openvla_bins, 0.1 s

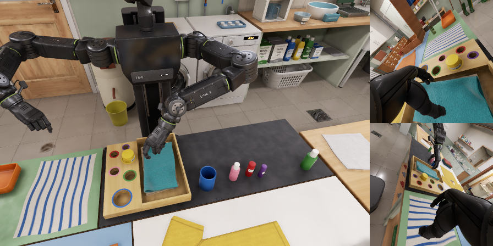R -528 19 758, -1 73 69, 93 26 -26, 33, tips 13 8 104, 13 70 105, 6 37 62, -8 34 55, -18 33 50. L -113 106 783, -1 73 68, 72 -46 51, 60, tips 13 -3 105, 20 -76 105, 5 -76 105, -8 -34 54, -18 -34 48. Base. Camera 715, 2 -73 -69

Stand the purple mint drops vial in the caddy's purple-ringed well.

128 128 128 128 128 128 104 128 128 128 128 128 128 128 128 128 128 128 128 128 128 128 146 129 126 129 121 121 191 128 128 128 128 128 128 128 128 128 128 128 128 128 128 128 128 128 128
